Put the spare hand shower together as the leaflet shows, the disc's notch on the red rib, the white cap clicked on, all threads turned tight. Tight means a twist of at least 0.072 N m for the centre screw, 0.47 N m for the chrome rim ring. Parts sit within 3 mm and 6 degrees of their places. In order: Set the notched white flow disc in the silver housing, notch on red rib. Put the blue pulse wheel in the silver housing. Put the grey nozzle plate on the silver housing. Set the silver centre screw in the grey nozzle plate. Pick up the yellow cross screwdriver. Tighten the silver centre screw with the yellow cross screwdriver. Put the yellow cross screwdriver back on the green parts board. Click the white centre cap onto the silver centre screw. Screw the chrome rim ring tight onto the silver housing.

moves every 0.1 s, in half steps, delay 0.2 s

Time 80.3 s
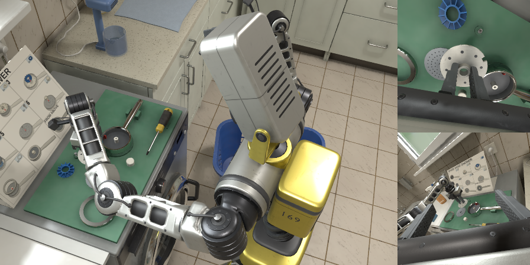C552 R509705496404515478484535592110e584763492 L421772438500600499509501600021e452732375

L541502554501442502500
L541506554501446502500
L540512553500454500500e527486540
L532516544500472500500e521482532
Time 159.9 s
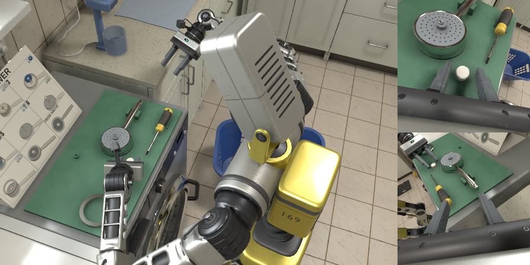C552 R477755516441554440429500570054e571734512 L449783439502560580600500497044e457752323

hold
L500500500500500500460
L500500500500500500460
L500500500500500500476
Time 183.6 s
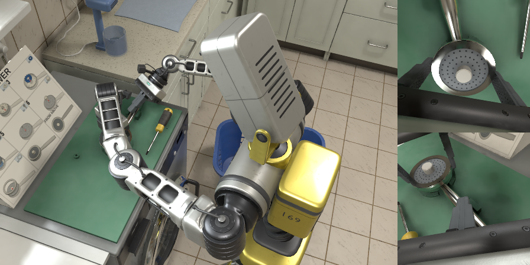C552 R444779487435556448437499578000e551749504 L436781458500600500569500428106e459723390

L497506499500534500500
L497506499500534500500
L497506499500534500500
L497506499500534500500
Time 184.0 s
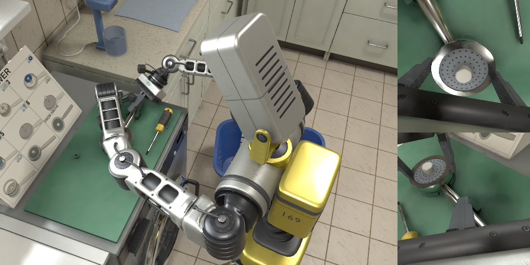C552 R444779487435556448437499578000e551749504 L436781457500600500548500412106e459723390

L497506499500534500500
L497506499500534500500
L497506499500536500500
L497506499500530500500
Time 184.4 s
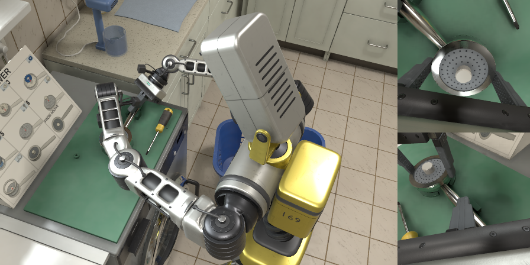C552 R444779487435556448437499578000e551749504 L436781457500600500526500403106e459722390

R498502501500500500500 L498502501500490500500
hold
hold
hold
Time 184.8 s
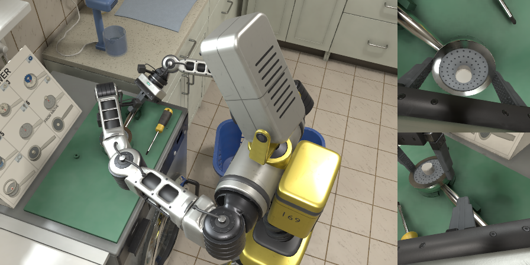C552 R444779488435556448437499578000e551749504 L436781458501600500520500402107e459722390

hold
L498502501500500500500
hold
hold
hold
L500500500500500500500
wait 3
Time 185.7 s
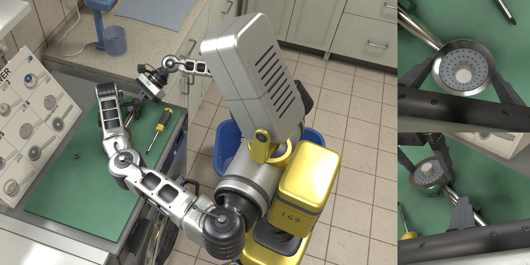C552 R444779488435556448437499578000e551749504 L436781458500600500520500402106e459722389

L500500500500500500510
hold
hold
hold
L498498501
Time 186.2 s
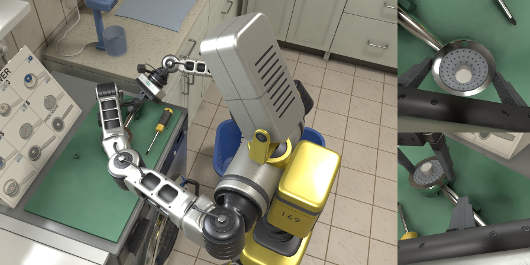C552 R444779488435556448437499578000e551749504 L436781458500600500520500402110e459722389

L497484499500494500500
R500500500 L496466498500490500500
R502484499 L498458489507486500500
R506466506 L501458480514478500500
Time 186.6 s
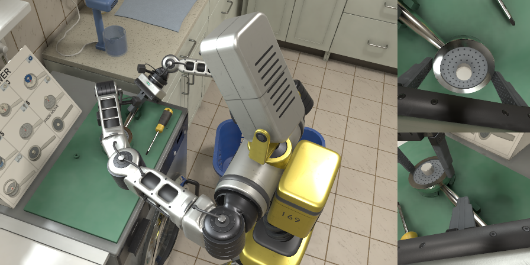C552 R444779488435556448437499578000e551749504 L436778458500600500522500403110e459721389

R525454522500498500500 L503470464522466500500
R548452542498496501540 L506484455529458500500
R563452554498496501540 L508492451532454498500
R570452557498496501540 L509492448533452495500
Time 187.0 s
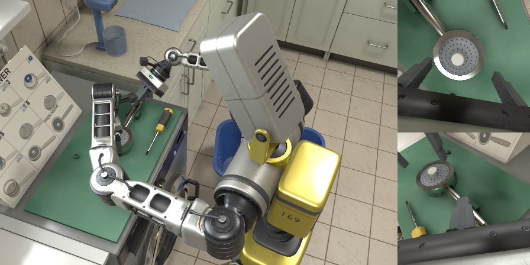C552 R448772491436556448437500577000e553746506 L436770452498599513542512410110e451720377

R570452557498494501519 L509492448533452492500
R567454556 L507492449534452489500
R553464546497496499500 L507492449533454485500
R537476530 L509490448537456483500
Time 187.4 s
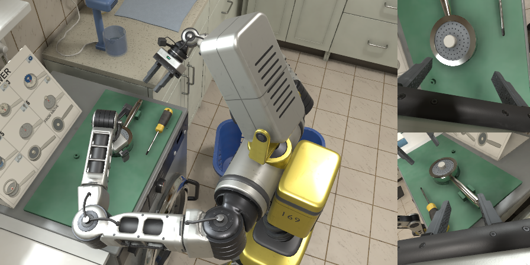C552 R461762502437555445434500575050e564740510 L437769442494594534568529432110e444726352

R517488515500498500500 L506490448537458480500
L506490448536460478500
L506488448536460475500
L508488447538462474500
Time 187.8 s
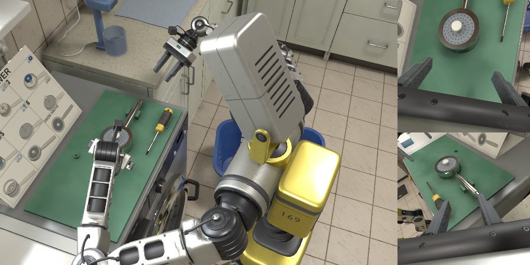C552 R470756509438555444433500574050e570736512 L439766429489581558591532473110e446732329

L508488447537466473500
R500500500 L506488448536468471500
L504490456533474473500
L505492465525480480500
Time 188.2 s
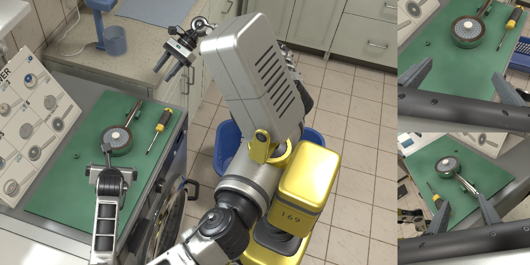C552 R470756509438555444433500574050e570736512 L440763417485565575599515507110e455735307

L504496481515488490500
L501498494505496497500
hold
hold
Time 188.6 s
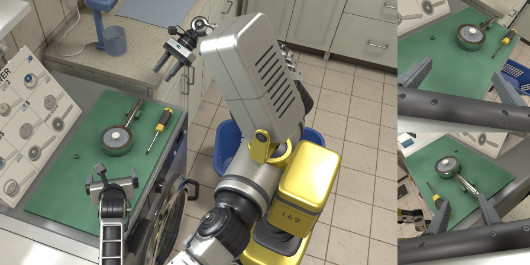C552 R470756509438555444433500574050e570736512 L441762411482554582598501521110e463733295

hold
hold
hold
hold
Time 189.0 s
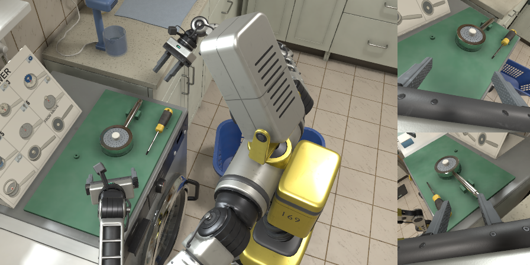C552 R470756509438555444433500574050e570736512 L441761411482554582598500521110e463733295

hold
hold
hold
hold
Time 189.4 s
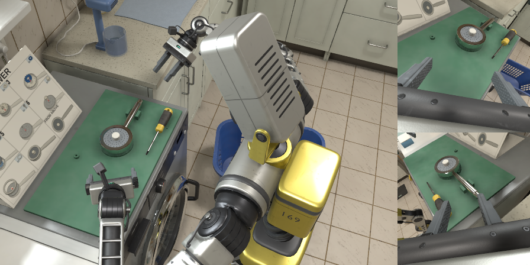C552 R470756509438555444433500574050e570736512 L441761411482554582598500521110e463733295

done
